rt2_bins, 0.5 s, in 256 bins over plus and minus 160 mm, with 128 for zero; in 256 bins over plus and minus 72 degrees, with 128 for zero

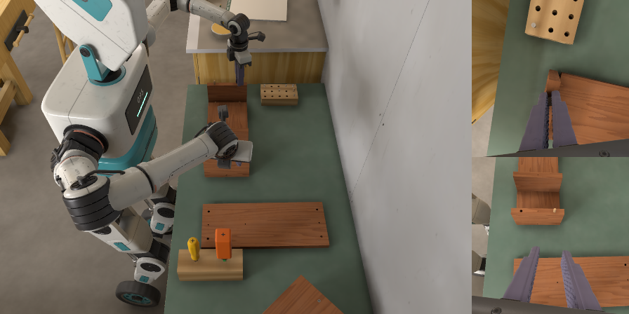R 420 -98 284, 0 46 -89, 100 0 1, 34. L 369 433 114, 1 0 -100, 50 -87 0, 6. Base. Camera 544 -787 1180, -10 61 -78, 99 15 -1

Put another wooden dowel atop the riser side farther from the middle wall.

0 128 128 128 128 128 128 124 128 128 128 128 128 128 219 128 128 128
